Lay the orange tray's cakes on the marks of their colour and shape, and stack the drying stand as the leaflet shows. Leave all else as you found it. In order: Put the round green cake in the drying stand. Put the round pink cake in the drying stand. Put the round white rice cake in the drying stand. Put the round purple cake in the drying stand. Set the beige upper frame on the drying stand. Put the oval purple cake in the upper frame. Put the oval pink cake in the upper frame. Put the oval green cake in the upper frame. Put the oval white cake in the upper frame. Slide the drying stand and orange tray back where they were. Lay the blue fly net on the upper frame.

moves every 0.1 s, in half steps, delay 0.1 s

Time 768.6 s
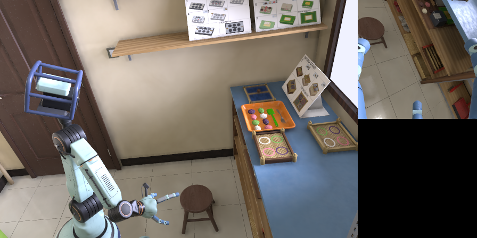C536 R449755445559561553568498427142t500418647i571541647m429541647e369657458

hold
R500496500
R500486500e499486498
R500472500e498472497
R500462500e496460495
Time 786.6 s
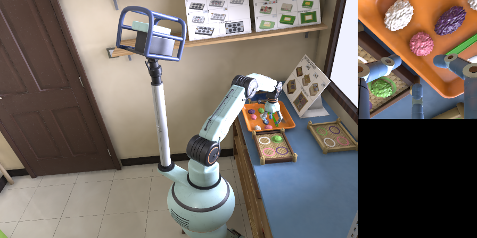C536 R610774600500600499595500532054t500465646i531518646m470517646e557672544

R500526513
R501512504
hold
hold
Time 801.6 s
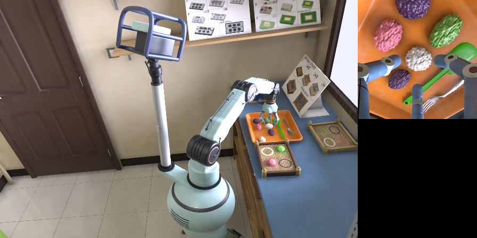C536 R610780607500600500599500514056t500464646i531518647m469518646e558680548

R502530499
R502534499
R501528502
R500524500
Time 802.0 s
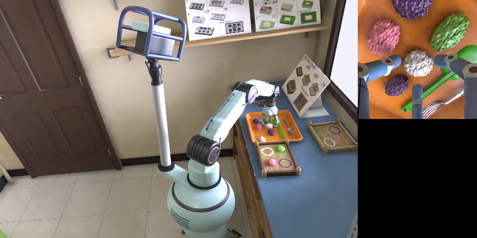C536 R610786607500600500599500514056t500464646i531518647m469518646e558683549

R500516500
R503508500
hold
R500500500
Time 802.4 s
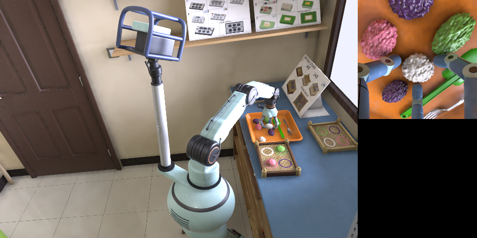C536 R610789607500600500599500514056t500464646i531518647m469518646e559686549

hold
Rt500505500i496497500m505497500
Rm508495500
Ri496497500m504498500
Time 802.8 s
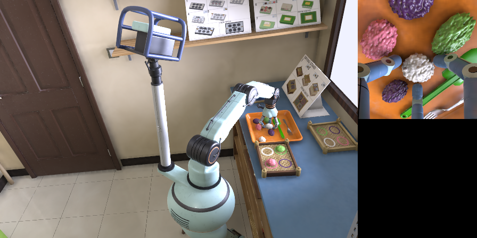C536 R610789607500600500599500514052t500466646i529517647m471517646e559686549

Rt500505500i495497500m504498500
Rm503498500
Rt500501500i498499500m502499500
Rt500503499i495498498m505497499
Ri495497498
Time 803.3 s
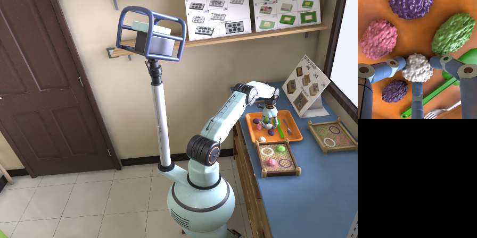C536 R610788607500600500599500514041t500471646i525514647m476514647e559686549

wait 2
R500484500
R499464498
R498442494
R496430485500498500500
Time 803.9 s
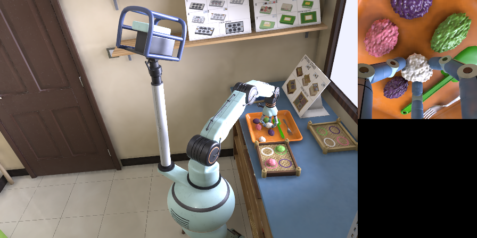C536 R610785607500600500599500514039t500472646i524514646m477513646e558683549

R489432458500492500500
R481448432498486501500
R477470412498480501500
R474490402498476501500
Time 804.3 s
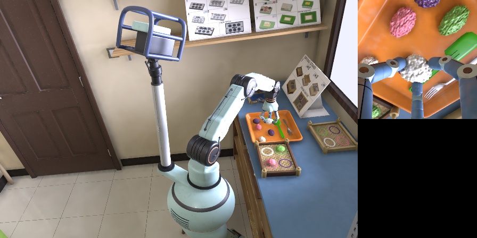C536 R608772598500600500598500519038t500472646i524513646m477513646e555667542

R473500400498474501500
R476500401498474501500
R473500398498474501500
R473500398498474501500
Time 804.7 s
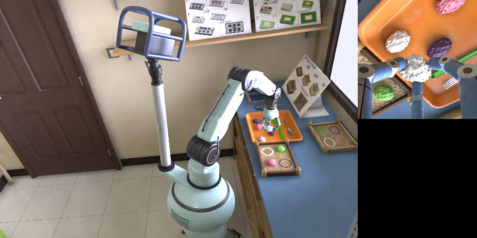C536 R602770577500600501593500537038t500472646i524513646m477513646e552652532

R473500400499474498500
R475500404497474500500
R477506412498478501500
R480512427498482501500
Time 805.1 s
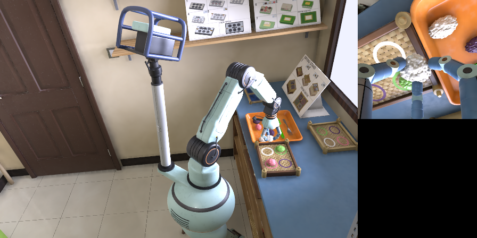C536 R596770555501600500584499555038t500472646i523513646m477513646e549642521

R486520448
R494524472
R496518488
R500506497
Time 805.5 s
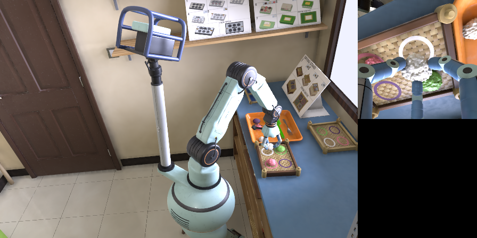C536 R593774543500600500579500562038t500472646i523513646m477513646e549641517

hold
hold
R494512505
R488524507
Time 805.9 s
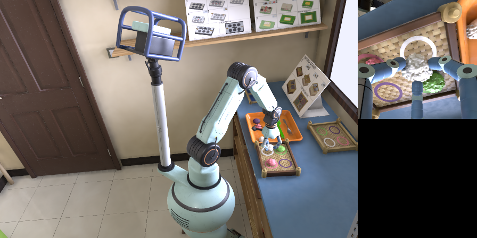C536 R593775543500600500579500561038t500472646i523513646m477513646e550641517

R489528506
R495526504
R498522501
R500516500
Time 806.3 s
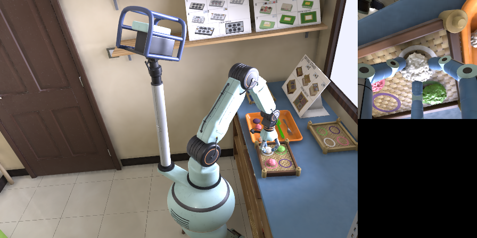C536 R591781544500600500579500561038t500472646i523513646m477513646e552644520

hold
R500502500
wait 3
Rt500500499i500501500m500500499
Rt500495500i504503500m495503500
Rt500492501i507505501m492505501
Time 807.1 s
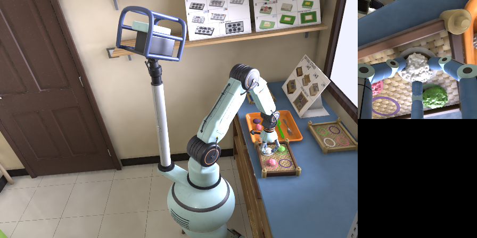C536 R591782544500600500579500561039t500472646i524514646m477513646e553645521

Rt500493501i507504501m492505501
hold
hold
Ri502501500
